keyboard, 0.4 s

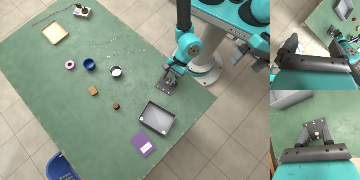R 109 734 296, -42 78 -47, -74 0 67, 40. L 382 577 286, -37 84 -40, -93 -34 16, 94. Camera 805, -7 95 31, 100 8 0

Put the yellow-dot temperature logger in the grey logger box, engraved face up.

R> f15 x9
